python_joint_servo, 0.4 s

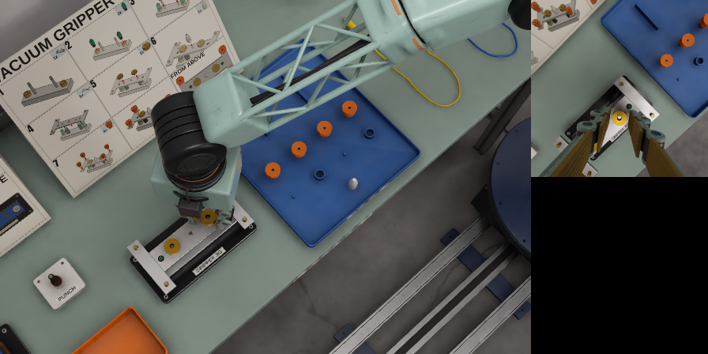R joints 25 56 64 0 59 -63, 932 -420 100, 0 0 -100, -61 79 0, 36. Torso joints 145. Base. Camera 1113 -64 1301, -24 -27 -93, -75 66 0
arm.servo_j([0.437, 0.983, 1.118, 0.004, 1.038, -1.091])
arm.gripper.move(0.036)
torso.move(0.145)
base.move(0.000, 0.000, 0.000)

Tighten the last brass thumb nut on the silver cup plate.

arm.servo_j([0.437, 0.984, 1.111, 0.004, 1.047, -1.744])
base.move(0.000, 0.000, 0.001)
